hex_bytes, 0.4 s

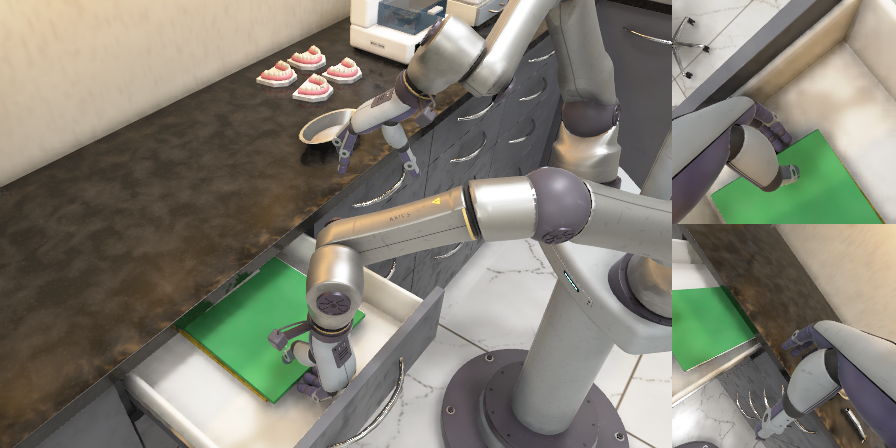R 76 565 786, 13 99 6, -94 11 32, 106, tips 16 -13 136, 28 115 137, 5 115 138, -18 116 134. L -58 781 517, -53 74 42, -57 -68 47, 33, tips 16 -26 137, 25 -78 139, 5 -73 139, -14 -73 134. Camera 1592, 0 66 75, 100 0 0

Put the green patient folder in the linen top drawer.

7FF8008008008008010008008008008008008008008008008008008007F67EF7E58397F77F89287FF7F380180080E8008007D07FB7FE7DC803
